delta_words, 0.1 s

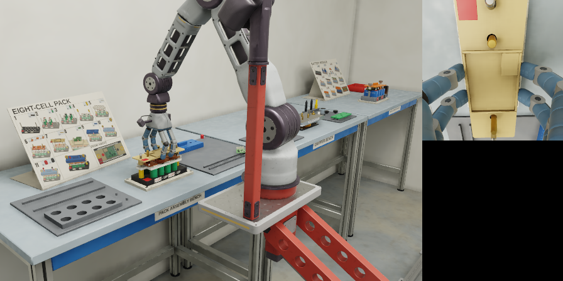R -180 470 1409, 0 100 -1, -75 0 66, 60, tips 18 -38 147, 18 38 147, -18 38 146, -18 -38 146. Base. Camera 1430, 0 29 96, 100 -1 0

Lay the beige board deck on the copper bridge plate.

R down 5 close 15t500522495i500469492m500469492r500531492
